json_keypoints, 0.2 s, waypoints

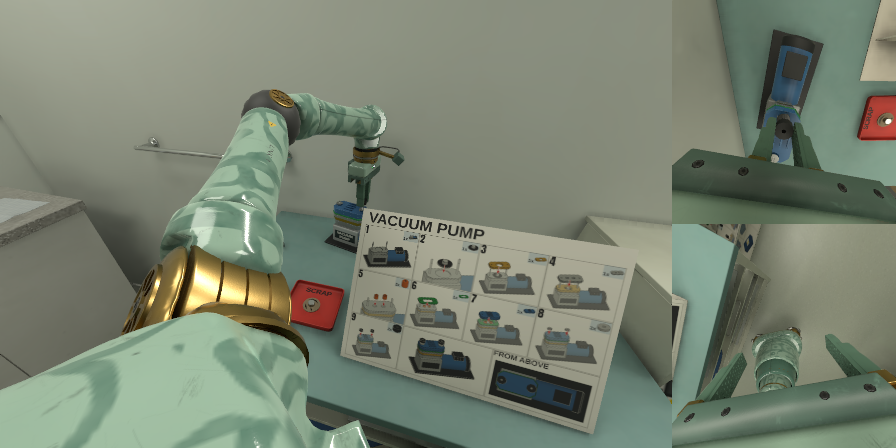R 448 -157 1022, 0 0 -100, 0 -100 0, 110. L 442 650 1011, 0 0 -100, -80 -60 0, 23. Base. Head 67 33. Camera 116 82 1354, 33 77 -55, 92 -39 0
{"right": {"points": [448.7, -157.0, 1141.9, 448.3, -92.3, 1021.8, 448.3, -222.3, 1022.0]}, "left": {"points": [442.5, 649.6, 1131.2, 425.0, 637.0, 1011.2, 459.2, 663.0, 1011.2]}, "base": [0.0, 0.0, 0.000], "head": [1.169, 0.580]}

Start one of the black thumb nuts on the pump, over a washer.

{"right": {"points": [448.7, -157.2, 1142.0, 448.3, -92.4, 1021.8, 448.3, -222.4, 1022.1]}, "left": {"points": [442.3, 649.8, 1121.2, 427.5, 639.1, 1001.2, 457.1, 661.5, 1001.2]}}
